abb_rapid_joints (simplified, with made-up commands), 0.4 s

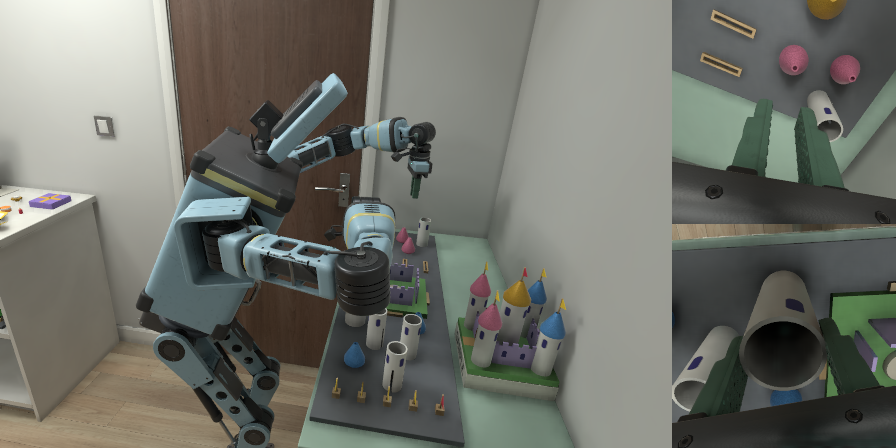R joints 121 39 -88 128 98 -91 90, 364 -129 995, 0 0 -100, 0 100 0, 53. L joints 134 39 -94 75 -77 102 -142, 577 285 1113, 0 0 -100, -2 100 0, 19. Torso joints 427. Base. Camera 258 -1063 1570, 4 92 -40, 100 -2 5
T_ROB_R: MoveAbsJ [120.7,38.5,-88.1,128.5,97.5,-91.4,90.2], v10, fine, tool0;
T_ROB_R: g_MoveTo 53.2;
T_ROB_L: MoveAbsJ [134.2,39.5,-94.3,75.4,-77.4,101.7,-142.3], v10, fine, tool0;
T_ROB_L: g_MoveTo 19.5;
Set_torso [426.7];
Set_base [0.0,0.0,0.0];

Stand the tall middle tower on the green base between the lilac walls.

T_ROB_R: MoveAbsJ [127.5,34.5,-83.5,121.1,106.6,-96.0,91.3], v200, fine, tool0;
T_ROB_R: g_MoveTo 49.8;
T_ROB_L: MoveAbsJ [133.9,39.5,-94.4,75.3,-77.5,101.5,-142.4], v10, fine, tool0;
Set_torso [427.9];
